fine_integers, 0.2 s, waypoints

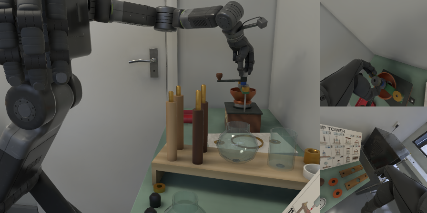R 288 -500 348, 0 0 -100, 50 -87 0, 96, tips 15 -12 123, 21 106 124, 4 106 125, -13 107 122, -28 104 102. L 588 280 227, 0 0 -100, -51 -86 0, 34, tips 15 -22 124, 24 -72 125, 6 -72 125, -10 -41 64, -22 -40 58. Base. Camera 440 -759 377, -15 95 -26, 99 15 -3
28805,-50016,34826,-30299,-8151,37,9600,1496,-1203,12307,2110,10564,12424,396,10632,12533,-1254,10667,12163,-2815,10435,10223,58837,28031,22688,-30273,8362,-38,3446,1502,-2220,12379,2366,-7168,12525,633,-7164,12524,-991,-4057,6418,-2185,-3953,5767,0,0,0

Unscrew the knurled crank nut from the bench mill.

28803,-50070,34818,-30304,-8147,37,9600,1492,-1201,12307,2112,10562,12425,393,10631,12533,-1256,10666,12164,-2816,10434,10224,58699,27995,22725,-26798,16384,-164,3450,1502,-2220,12479,2364,-7175,12523,628,-7092,12519,-991,-4057,6618,-2158,-3947,5816,-3,-5,1
